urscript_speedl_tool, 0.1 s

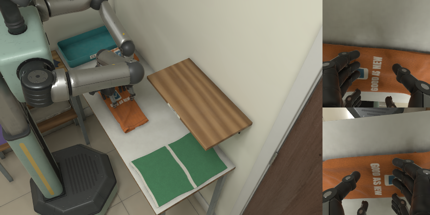R -262 1312 1095, 6 100 3, -52 0 86, 62, tips 0 -41 145, 23 39 147, 0 39 147, -23 39 147. L -175 1316 1149, -5 100 -3, 54 0 -84, 62, tips 0 41 145, 23 -39 147, 0 -39 147, -23 -40 147. Base. Camera 2130, 1 78 62, 100 -1 0

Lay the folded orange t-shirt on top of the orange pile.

speedl(in_tool([0.003, -0.002, 0.065, 0.00, 0.00, 0.00]), a=5) # right
rq_move(128) # right
set_thumb([0.000, 0.000, 0.000]) # right
set_index([0.000, 0.000, 0.000]) # right
set_middle([0.000, 0.000, 0.000]) # right
set_ring([0.000, 0.000, 0.000]) # right
speedl(in_tool([0.004, -0.003, 0.056, -0.02, 0.02, 0.05]), a=5) # left
rq_move(129) # left
set_thumb([0.000, 0.000, 0.000]) # left
set_index([0.000, 0.000, 0.000]) # left
set_middle([0.000, 0.000, 0.000]) # left
set_ring([0.000, 0.000, 0.000]) # left
set_base([0.000, 0.000, 0.00])
